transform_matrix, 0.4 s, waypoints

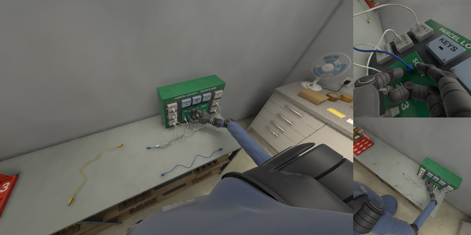R 770 -451 167, 70 71 10, 34 -44 83, 7, tips 0 -32 171, 15 19 180, -15 -25 119. Base. Head -24 47. Camera 128 -41 926, 62 -27 -73, -40 -92 0
matrix: -0.635 0.335 0.696 0.770 0.546 -0.443 0.711 -0.451 0.547 0.832 0.098 0.167; gripper: 0.007; thumb: 0.000 -0.032 0.171; index: 0.015 0.019 0.180; middle: -0.015 -0.025 0.119
base: 0.000 0.000 0.000
head: -0.412 0.819

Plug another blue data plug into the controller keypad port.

matrix: -0.634 0.335 0.697 0.770 0.546 -0.443 0.711 -0.451 0.547 0.832 0.098 0.167; gripper: 0.000; thumb: 0.000 -0.029 0.170; index: 0.015 0.011 0.177
